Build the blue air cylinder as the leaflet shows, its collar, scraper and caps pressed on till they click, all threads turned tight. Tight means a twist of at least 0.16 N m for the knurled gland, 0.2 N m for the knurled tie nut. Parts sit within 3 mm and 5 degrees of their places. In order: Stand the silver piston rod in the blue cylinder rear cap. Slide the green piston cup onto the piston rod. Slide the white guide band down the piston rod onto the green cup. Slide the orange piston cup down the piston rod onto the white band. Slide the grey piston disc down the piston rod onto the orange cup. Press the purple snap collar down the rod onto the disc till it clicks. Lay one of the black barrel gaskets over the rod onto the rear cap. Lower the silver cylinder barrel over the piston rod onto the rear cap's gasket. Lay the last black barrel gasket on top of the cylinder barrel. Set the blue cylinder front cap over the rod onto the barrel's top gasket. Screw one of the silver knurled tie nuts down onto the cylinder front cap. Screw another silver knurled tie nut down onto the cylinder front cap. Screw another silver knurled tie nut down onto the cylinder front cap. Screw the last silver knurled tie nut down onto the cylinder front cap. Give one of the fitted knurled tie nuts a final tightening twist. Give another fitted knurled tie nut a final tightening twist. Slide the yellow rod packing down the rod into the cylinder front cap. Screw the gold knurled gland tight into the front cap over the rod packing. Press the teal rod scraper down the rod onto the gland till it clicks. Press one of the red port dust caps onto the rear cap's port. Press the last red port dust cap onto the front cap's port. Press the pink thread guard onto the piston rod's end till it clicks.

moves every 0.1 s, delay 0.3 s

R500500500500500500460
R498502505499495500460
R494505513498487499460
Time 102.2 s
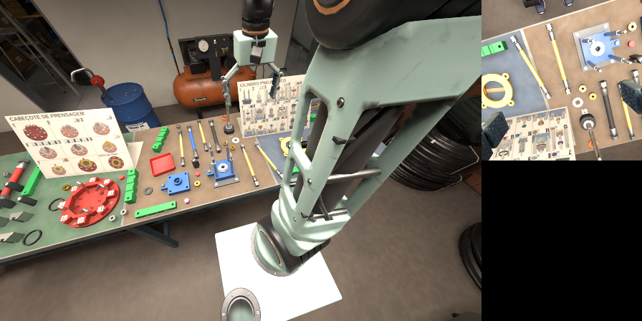C554 R510578367500600500404500474138e523497281

R489509524496477498460
R485512533495469498460
R484515538495464497460
R483516541496461496467
R483515541497460495500
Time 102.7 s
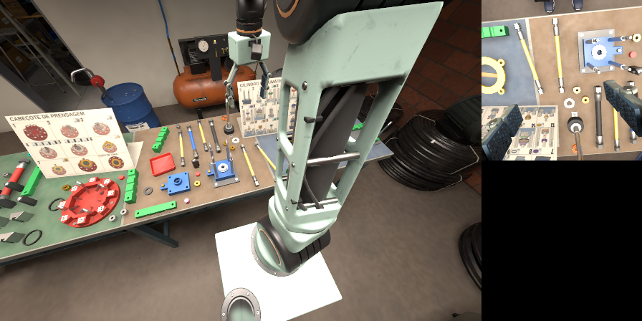C554 R506581376503600495416500445094e516501294

R483515541497459494500
R482515541498460494500
R482515541500460494500
R482515542501459494500
R482514542502460494500
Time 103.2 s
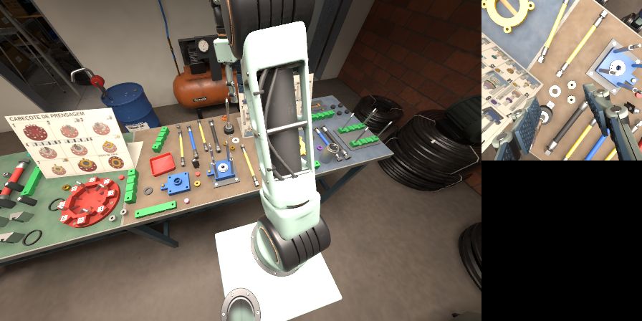C554 R496589398517598495476499403061e506514317

R483513541503462495500
R484513538503463495500
R486511533503468496500
R488509527504475497500
R492505520504482498500
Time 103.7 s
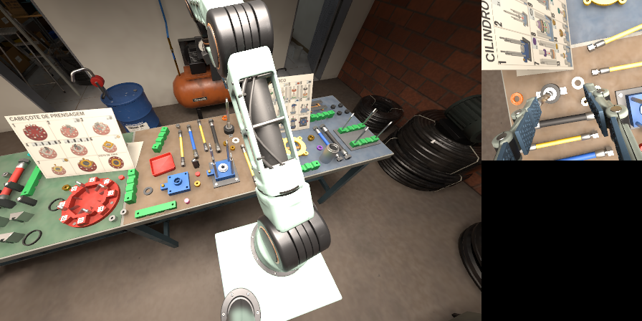C554 R487597420526596513547499412061e500527330

R494503513503487499500
R497501507502493500500
R499500502501498500500
hold
R500500500500500500500
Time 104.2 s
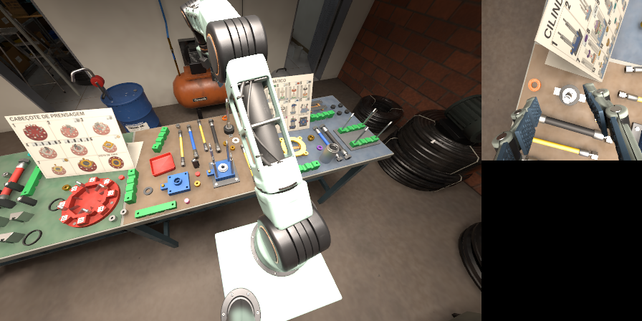C554 R482600430524594525572500431061e499530332

hold
R500501500500500500466
R500506498
R501516497
R501523497
R500525498
